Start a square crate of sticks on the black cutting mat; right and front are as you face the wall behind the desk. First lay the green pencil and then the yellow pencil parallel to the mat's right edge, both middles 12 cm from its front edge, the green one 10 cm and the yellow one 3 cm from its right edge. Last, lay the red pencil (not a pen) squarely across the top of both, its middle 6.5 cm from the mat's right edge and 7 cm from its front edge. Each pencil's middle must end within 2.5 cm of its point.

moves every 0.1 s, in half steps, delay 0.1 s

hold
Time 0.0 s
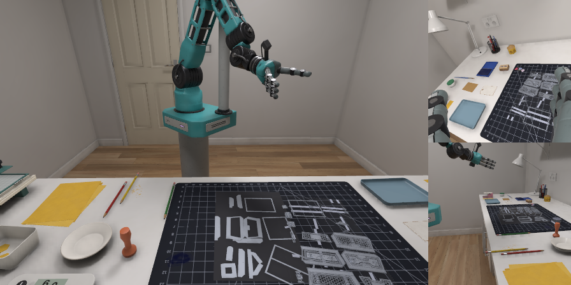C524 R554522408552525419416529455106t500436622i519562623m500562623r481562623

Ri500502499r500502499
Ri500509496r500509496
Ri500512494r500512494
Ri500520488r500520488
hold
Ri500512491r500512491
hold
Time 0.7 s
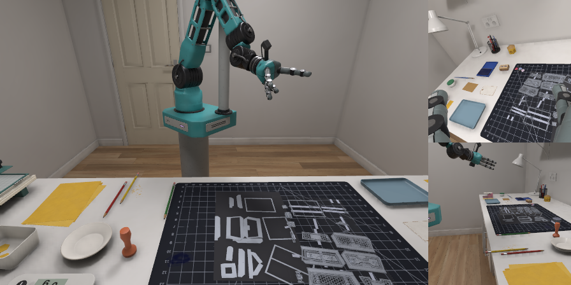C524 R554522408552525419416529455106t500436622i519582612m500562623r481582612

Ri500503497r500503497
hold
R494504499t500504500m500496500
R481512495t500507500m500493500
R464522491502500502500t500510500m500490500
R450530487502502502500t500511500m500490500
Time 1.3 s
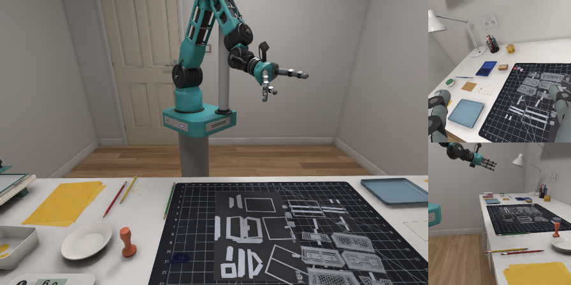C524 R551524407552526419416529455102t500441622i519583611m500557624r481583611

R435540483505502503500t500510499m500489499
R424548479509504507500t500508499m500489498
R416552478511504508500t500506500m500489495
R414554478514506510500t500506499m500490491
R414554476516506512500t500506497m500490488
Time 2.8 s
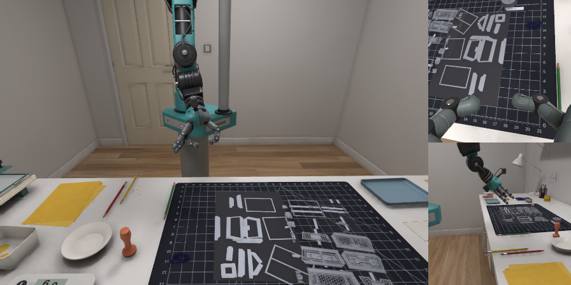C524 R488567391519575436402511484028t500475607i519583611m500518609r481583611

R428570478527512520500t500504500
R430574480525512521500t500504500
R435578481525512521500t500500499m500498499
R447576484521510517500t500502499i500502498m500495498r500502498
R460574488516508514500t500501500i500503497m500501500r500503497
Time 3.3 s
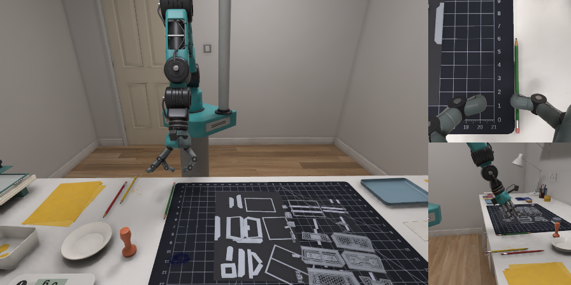C524 R469587387498589455400496495022t500480608i519583611m500516609r481583611

R474562492511504508500t500501500m500499500
R487548496t500502500i500502498m500502501r500502498
R496530499502502502500
hold
R500502500i500502498r500502498
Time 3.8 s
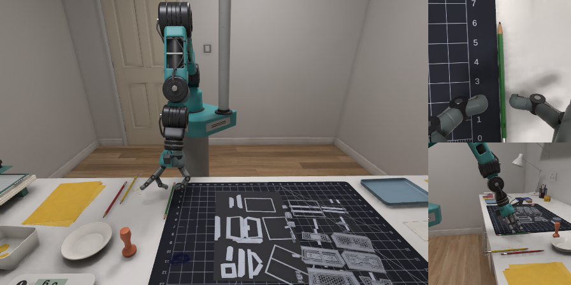C524 R464600385492592462400491498020t500481608i519582612m500516609r481582612

Ri500502498m500501500r500502498
Ri500502498r500504496
R498502500i500502498
R496504501
R494506499498502500500
R494508499i500504497
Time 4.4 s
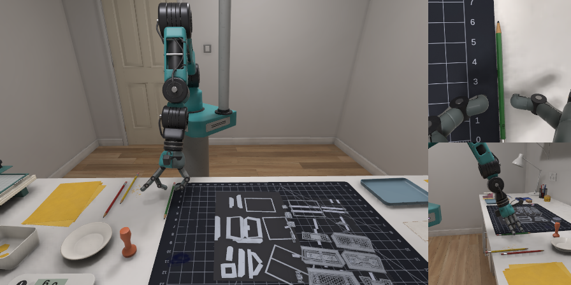C524 R464600385492592462400491498020t500482608i519580614m500517609r481582612

R494510501
R498510500
R500510500i500503497
R502510500i500503497
R500510500i500503497
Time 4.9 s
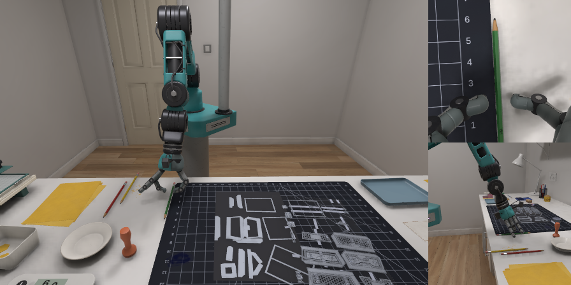C524 R463603385492592461400490499020t500482608i519583611m500517609r481582612

R500512500i500502498
R500512500
R500512500
R500510500i500502498
R500510498i500502498
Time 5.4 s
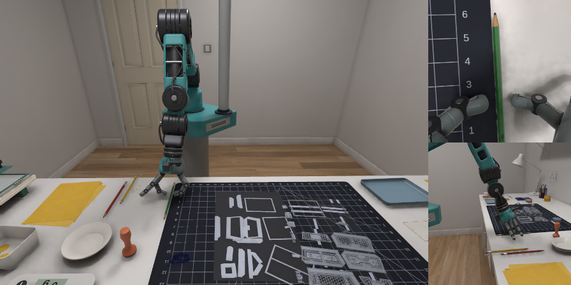C524 R463606385492592461400490499020t500482608i519582612m500517609r481582612

R500512498i500502498
R500512500
R500512502
R500510500
R500500500
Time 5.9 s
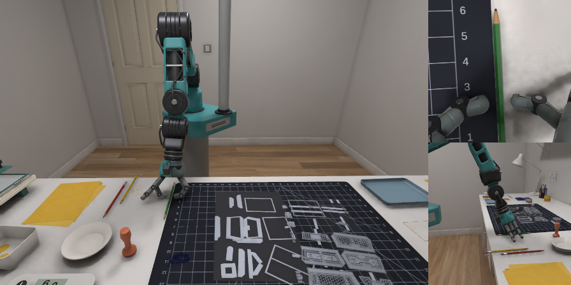C524 R463608385492592461400491499020t500482607i519580614m500517609r481582612

Rt500499502
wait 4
R500500500t500502500i500506495m500498500
Rt500505500m500495500
Ri500506495
Rm500495500
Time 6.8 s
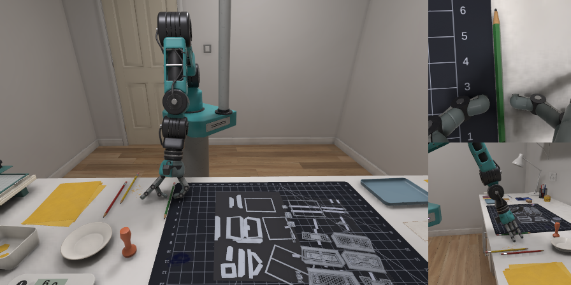C524 R463608385492592461400491499017t500483607i519583612m500515609r481582612

Rt500503500m500495500
Rt500503500m500495500
Rt500503500m500495500
Rt500503500m500495500
Rt500504500m500495500
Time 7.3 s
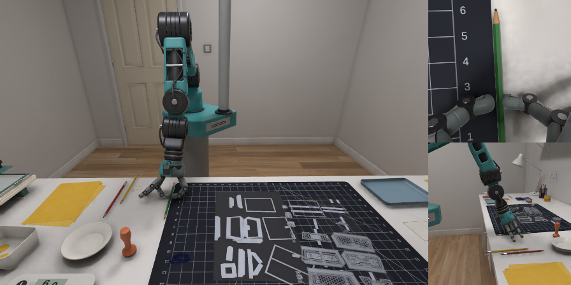C524 R463608385492592461400490499006t500488608i519586609m500508609r481582612

Rt500504500m500500499
Rt500504500m500500499
R500500500t500500499m500497498
Rt500501498i500498501m500493497r500502498
Ri500495504m500492496r500499501
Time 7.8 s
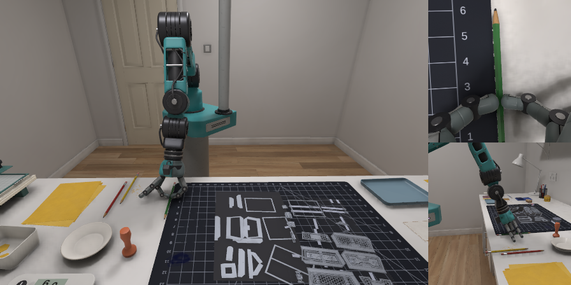C524 R463608385492592461400490499002t500491608i519586609m500508609r481582612

Rt500502498i500495504m500493497r500497502
Rt500503498i500495504m500494497r500497502
Ri500495504r500497502
Ri500495504r500495503
Ri500494504r500494504
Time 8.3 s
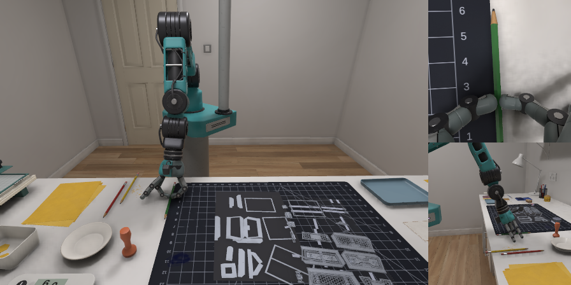C524 R463608385492592461400490499002t500490608i519580614m500506609r481579615

hold
hold
R502482500i500496502r500495503
R508462499500500500500
R523450495501500504500i500496502
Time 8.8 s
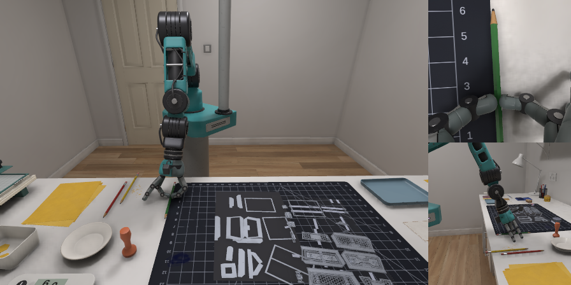C524 R463607385492592461400490499002t500490608i519574618m500506609r481575617

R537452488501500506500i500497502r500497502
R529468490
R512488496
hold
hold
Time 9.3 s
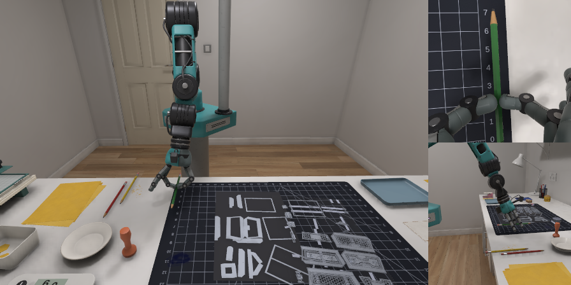C524 R469597383489592462401488499001t500490608i519570620m500506609r481571620

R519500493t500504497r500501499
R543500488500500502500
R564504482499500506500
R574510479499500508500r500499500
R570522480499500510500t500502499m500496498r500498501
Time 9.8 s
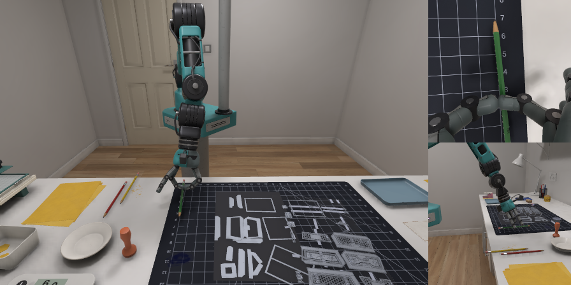C524 R479598381487591461401485499000t500492606i519569620m500503608r481571619

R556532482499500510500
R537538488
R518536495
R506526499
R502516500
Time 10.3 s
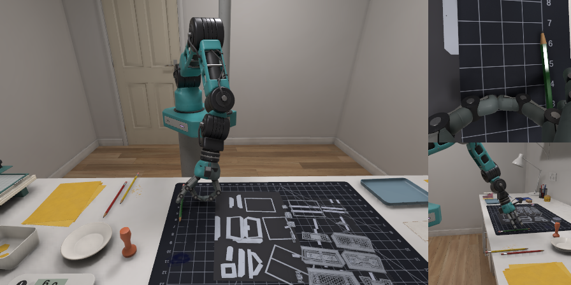C524 R489605377482590461402480499000t500492607i519569620m500503608r481569620

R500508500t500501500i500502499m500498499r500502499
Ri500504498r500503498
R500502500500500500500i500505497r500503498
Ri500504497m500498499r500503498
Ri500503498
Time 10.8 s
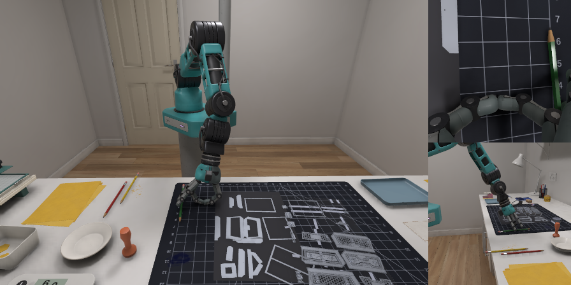C524 R489608377482590461402479499000t500492607i519573618m500503608r481573618

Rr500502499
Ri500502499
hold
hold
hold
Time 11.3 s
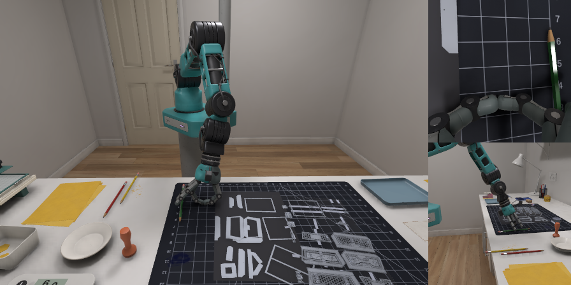C524 R489608377482590461402480499000t500492607i519576616m500503608r481576616

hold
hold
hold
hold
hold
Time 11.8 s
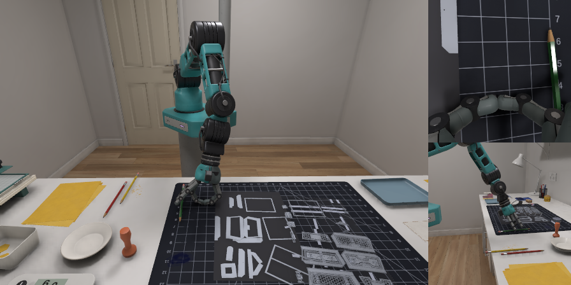C524 R489608377482590461402480499000t500492607i519576616m500503608r481576616

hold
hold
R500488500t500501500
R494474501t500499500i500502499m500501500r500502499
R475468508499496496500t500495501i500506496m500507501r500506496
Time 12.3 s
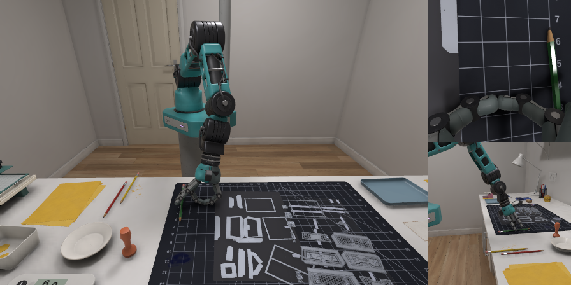C524 R489607377482590461402480499000t500491607i519576616m500503608r481576616

R451474513501494490500t500491502i500508494m500512501r500509493
R434484516502492488500t500491501i500505496m500512501r500508493
R432498516502492488500i500504496
R447512514501494490500i500504497
R469520507t500498499
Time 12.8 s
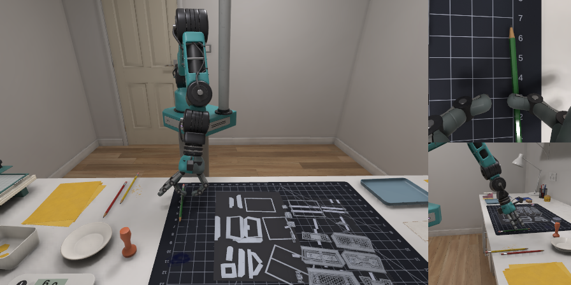C524 R477602381491592461401487493017t500484608i519583611m500515610r481584610

R486516504500498498500
R496506501
Rm500500499
hold
hold
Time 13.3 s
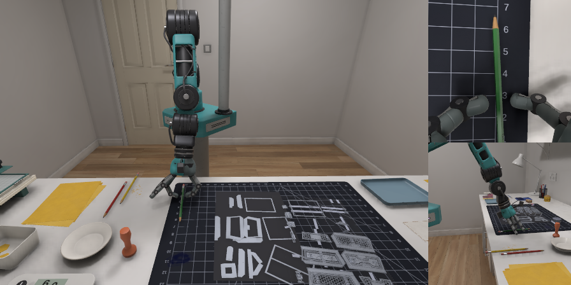C524 R473605382494592461401490492020t500482607i519586609m500516609r481586608

R500508500500502498500
R498516500
R498518500
R500514500
R500508500
R500504500
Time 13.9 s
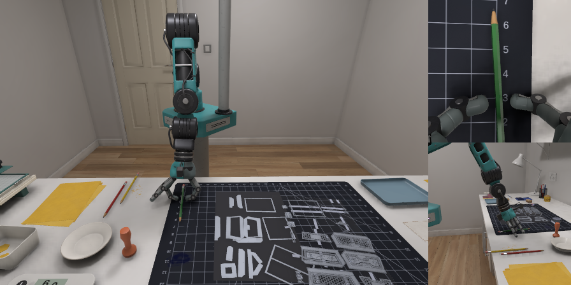C524 R473608382494592461401491492020t500482607i519586609m500516609r481586608

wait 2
Rt500503500m500497500
R500500500t500505500m500495500
hold
Rm500495500
Rt500503500m500495500
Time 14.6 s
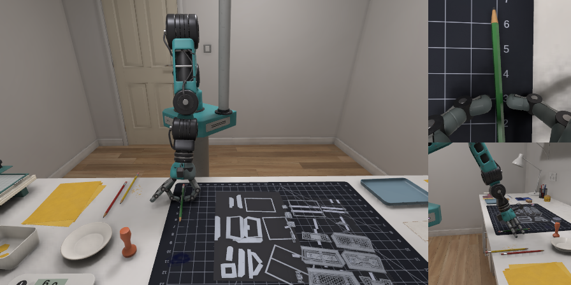C524 R473608382494592461401491492012t500485607i519586609m500512609r481586608

Rm500495500
Rt500503500m500495500
Rt500504500m500495500
Rt500504500m500495500
Rt500504500m500498500
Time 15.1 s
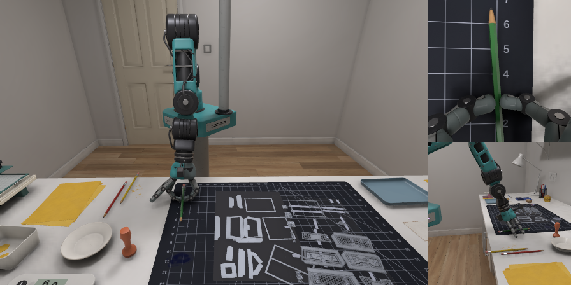C524 R473608382494592461401491492003t500489608i519586609m500506609r481586608

Rt500500499m500498498
Rt500502498i500496503m500494496r500499502
Ri500495504r500497503
Rt500503498i500495504r500495504
Ri500495504r500495504
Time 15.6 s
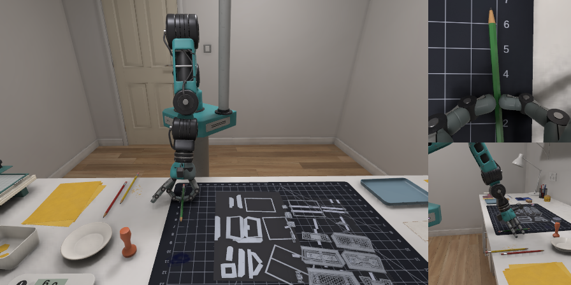C524 R473608382494592461401491492002t500489608i519583611m500506609r481585610

Rt500504498i500495504r500495504
Ri500494504r500495504
Ri500494504r500494504
Ri500494504r500494504
Ri500494503
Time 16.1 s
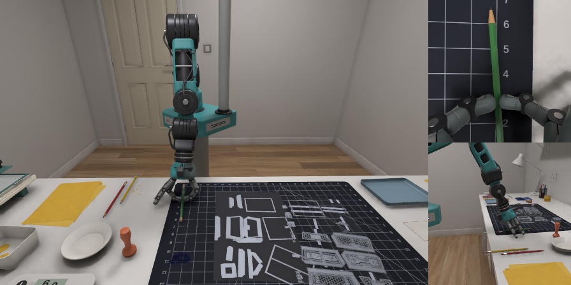C524 R473608382494592461401491492002t500489608i519575617m500506609r481578615

Rr500494504
hold
Ri500498501
R502494500
R502480500
R508468497500502500500
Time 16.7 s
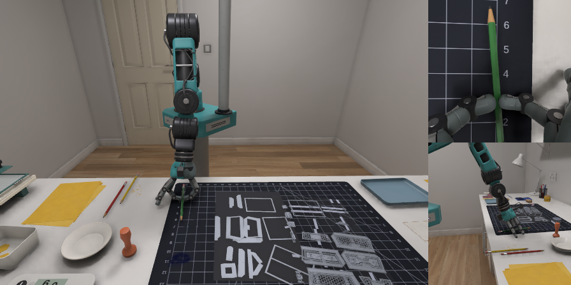C524 R473607382494592461401490492002t500489608i519569620m500505609r481575617

R519460493501504504500r500497502
R523468495r500497501
R514484498
R502498500500500502500
hold
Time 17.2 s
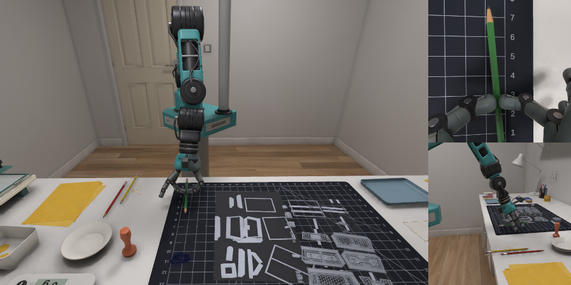C524 R476600381492592461401489494002t500489608i519569620m500505609r481570620

R500500500
R512500496500502502500
R531500491501504504500
R549506489499506508500
R556514486500510512500
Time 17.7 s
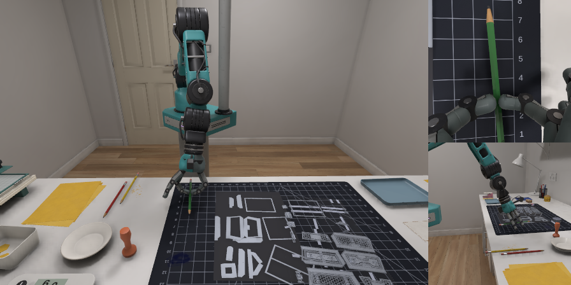C524 R480600379489592461401486496002t500489608i519569620m500505609r481570619

R551524488499510510500
R529532494499508508500
R512530496
R504522497
R500512500
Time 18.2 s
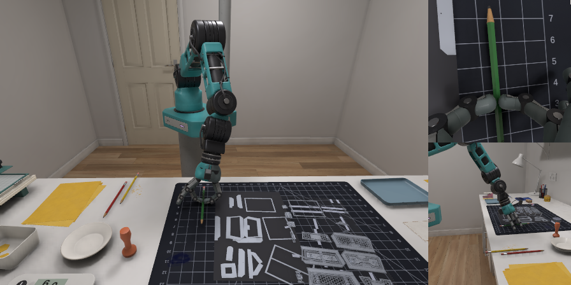C524 R489607377480590462402479502002t500489608i519569620m500505609r481570619

hold
hold
hold
R500502500500500498500t500502499m500497499
R500500500499500496500t500501500m500499500
R500500500501500494500t500499500m500501500
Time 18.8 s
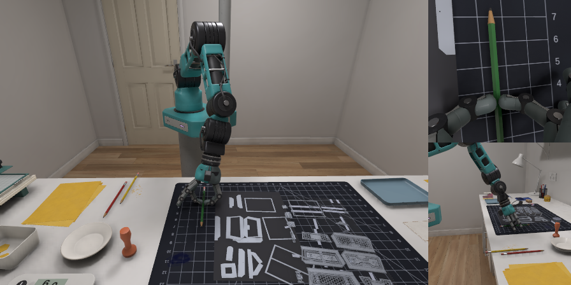C524 R489608377481590462402480502002t500489608i519569620m500506609r481570619

R500500500501500494500
R500500500499500494500t500498500m500502500
R498500500499500494500t500498500m500502500
Rt500494500i500501499m500506500r500501500
R500500500t500493500i500509495m500509500r500505497
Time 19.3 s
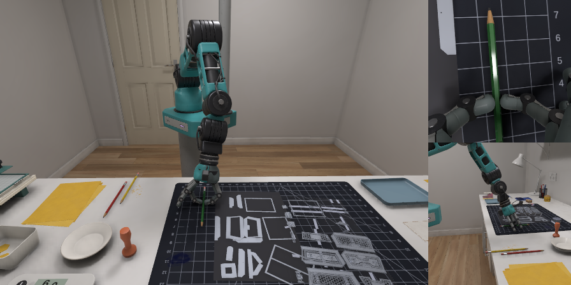C524 R489608377485591462401485502005t500488608i519569620m500507609r481570619

R500502500500500498500t500495500i500511493r500510494
Ri500511493r500512492
R500500500i500509494r500513491
Ri500506495r500508494
Ri500505496
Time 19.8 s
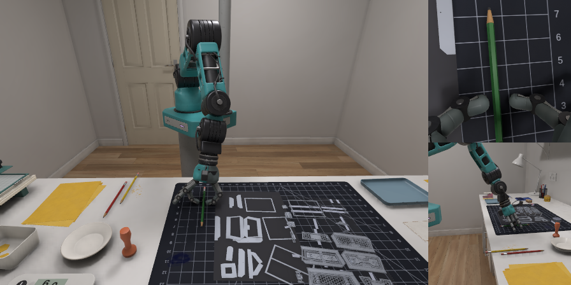C524 R489608377486591462401486502019t500482608i519582612m500516609r481584611

hold
Ri500503497
hold
hold
hold
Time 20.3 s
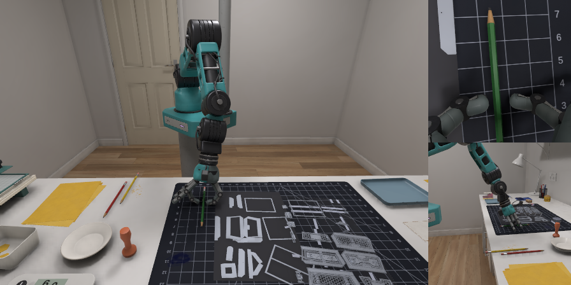C524 R489608377486591462401486502019t500482608i519583611m500516609r481586608

hold
hold
R498488500
R494474501
R477464507
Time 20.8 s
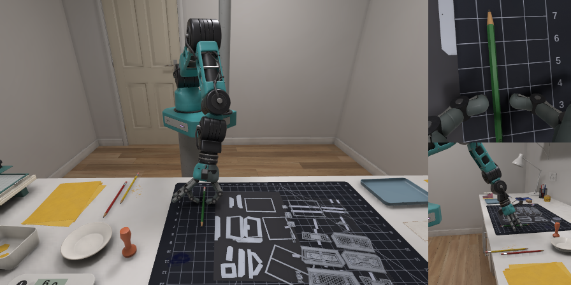C524 R488605377486591462401486502019t500482608i519583611m500516609r481586608

R456464517
R431468524500498500500
R416476531
R408484532
R406488534502498500500
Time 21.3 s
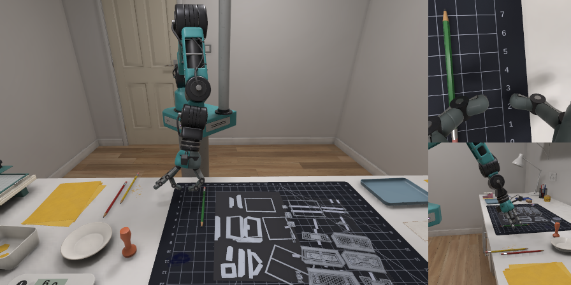C524 R473598383486591461401486501019t500482608i519583611m500516609r481586608

R404494534
R404496534500498502500
R404502534500498502500
R404504534
R404510532500498500500
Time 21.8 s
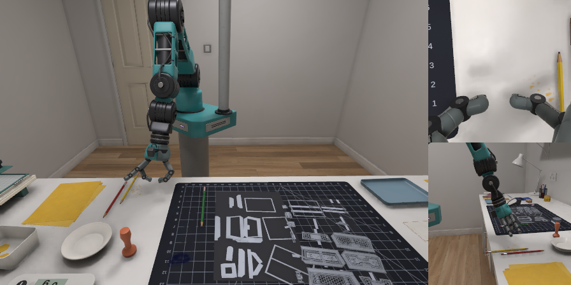C524 R448597392486591462401485499019t500482608i519583611m500516609r481586608

R408514532
R418520530502498500500
R433524524
R454528517
R473526510
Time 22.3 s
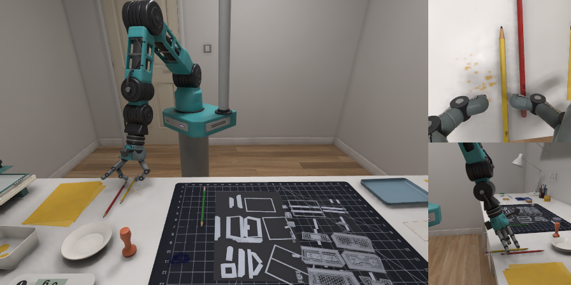C524 R426603401487592462401485498019t500482608i519583611m500516609r481586608

R488516504
hold
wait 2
R502502500
R504504499
R504506499
